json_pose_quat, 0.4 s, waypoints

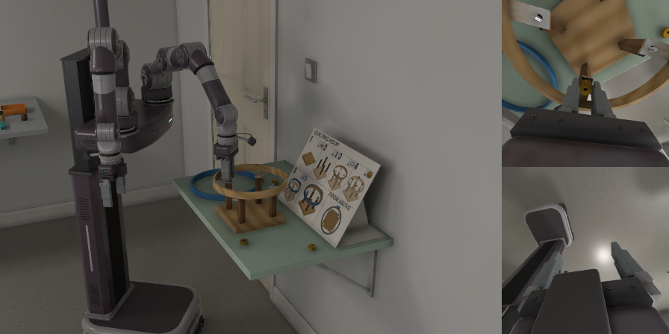R 117 -398 150, 0 0 -100, 0 -100 0, 94. L 435 -154 150, 0 0 -100, -12 -99 0, 25. Base. Camera 941 -2072 972, -20 91 -37, 98 21 -1
{"right": {"position": [0.117, -0.398, 0.150], "rotation": [0.002, -1.000, -0.001, -0.002], "gripper": 0.094}, "left": {"position": [0.435, -0.154, 0.150], "rotation": [0.001, -0.998, 0.058, -0.001], "gripper": 0.025}, "base": [0.000, 0.000, 0.000]}

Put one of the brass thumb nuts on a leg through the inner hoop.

{"left": {"position": [0.436, -0.154, 0.150], "rotation": [-0.001, -0.984, 0.179, 0.000], "gripper": 0.040}}
